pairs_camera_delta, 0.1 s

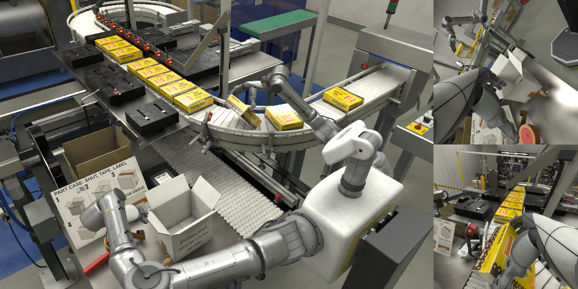R 120 -200 1599, -43 83 34, -60 -55 58, 104, tips 8 -15 130, 25 127 125, 7 126 126, -12 121 126. L -322 308 1219, -22 57 79, -79 37 -49, 104, tips 9 10 133, 25 -112 135, 6 -113 135, -11 -113 131. Base. Camera 1362, 1 -78 -62

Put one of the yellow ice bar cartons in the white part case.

R: position x=+32 y=-9 z=+0 rotation rx=-7.5 ry=-4.3 rz=+7.3 thumb thumb_x=-2 thumb_y=+33 thumb_z=+4 index index_x=-1 index_y=-15 index_z=+5 middle middle_x=+0 middle_y=-11 middle_z=+2 ring ring_x=+1 ring_y=-4 ring_z=+2 | L: position x=+0 y=+0 z=+0 rotation rx=-0.1 ry=+0.0 rz=+0.0 thumb thumb_x=+0 thumb_y=+0 thumb_z=+0 index index_x=+0 index_y=+0 index_z=+0 middle middle_x=+0 middle_y=+0 middle_z=+0 | base forward=+0 left=+0 turn_left=+0.0
